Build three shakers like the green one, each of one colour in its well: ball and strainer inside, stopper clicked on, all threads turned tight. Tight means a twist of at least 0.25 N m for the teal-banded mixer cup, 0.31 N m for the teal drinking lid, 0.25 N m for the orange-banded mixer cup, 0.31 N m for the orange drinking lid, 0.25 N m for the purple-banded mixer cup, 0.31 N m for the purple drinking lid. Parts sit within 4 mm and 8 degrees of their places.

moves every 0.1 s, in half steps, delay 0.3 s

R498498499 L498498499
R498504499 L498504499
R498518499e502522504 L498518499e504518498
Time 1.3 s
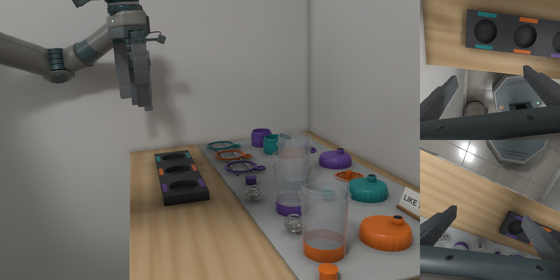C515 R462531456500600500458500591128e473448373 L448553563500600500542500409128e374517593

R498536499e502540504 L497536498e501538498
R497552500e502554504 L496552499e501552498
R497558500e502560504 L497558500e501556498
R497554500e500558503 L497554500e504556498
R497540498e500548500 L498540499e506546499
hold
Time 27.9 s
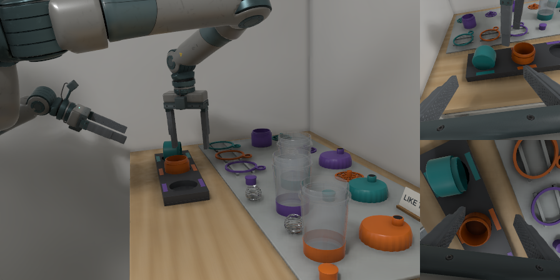C515 R487584551502600506593500464095e523483479 L432574561585550515518500402128e294565557

R627490614519500492500
R626490615519500492500e478520551
R626492615520500490500e473526560
R626492615520500490500e467532568
R624492611520500490500
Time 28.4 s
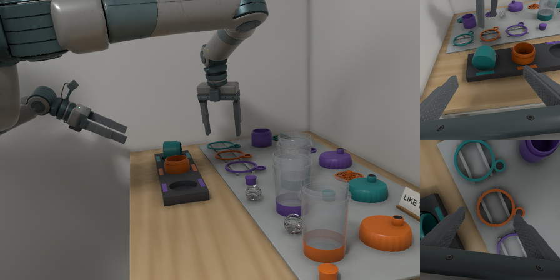C515 R514582575506598518593501465095e522485483 L432574561585550515518500402128e294565558

R614494604517500491500
R592494584513502493500
R565496560512502494500
R535498533
hold
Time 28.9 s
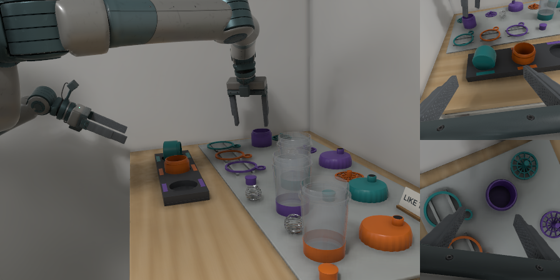C515 R542581599511595530594501465095e514493499 L432574561585550515518500402128e294565558

hold
hold
hold
hold
R499506507
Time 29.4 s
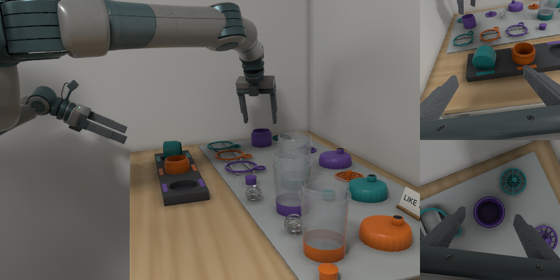C515 R547581604513593534593500464095e512496502 L432574561585550515517500402128e294565558

R502520514
R501546516
R500568513
R498570506
R499556502
R497532498
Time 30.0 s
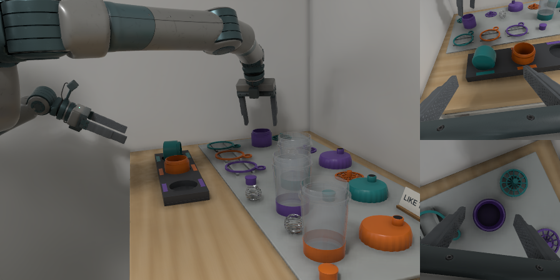C515 R547586606512593533593501464095e507502507 L432574561585550515518500402128e294565558

R498518496
hold
R495500496500500500475
hold
R497496498
